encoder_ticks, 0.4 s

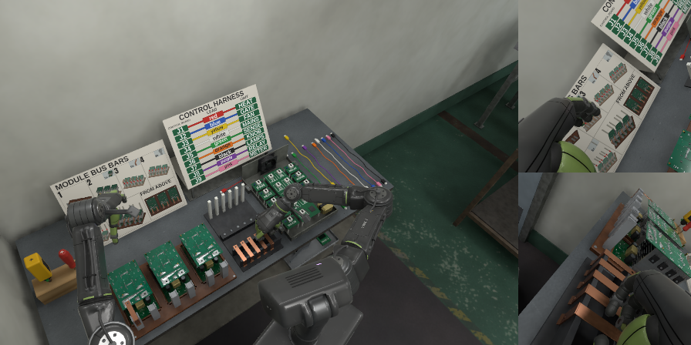R joints 57 86 -76 108 123 -52 -72, 363 -322 50, 3 9 -100, 26 96 9, 12, tips 18 28 106, 17 67 107, 6 43 74, -10 40 66, -22 39 59. L joints 116 18 -93 51 113 -73 -11, 618 74 381, -1 0 -100, -70 71 0, 96, tips 15 22 118, 21 -115 119, 4 -115 120, -13 -116 116, -28 -113 96. Torso joints 403. Base. Camera -29 294 1339, 37 -51 -78, -77 -64 5
2701,3024,1186,3280,3452,1457,1231,12,18,28,106,17,67,107,6,43,74,-10,40,66,-22,39,59,3367,2258,990,2625,3339,1215,1923,96,15,22,118,21,-115,119,4,-115,120,-13,-116,116,-28,-113,96,403,0,0,2048

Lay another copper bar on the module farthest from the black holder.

2701,3024,1185,3280,3451,1457,1232,5,18,33,106,18,61,108,6,44,73,-10,40,66,-21,39,60,3367,2257,990,2624,3339,1215,1923,96,15,22,118,20,-115,119,4,-115,121,-13,-116,116,-28,-113,96,403,0,0,2048
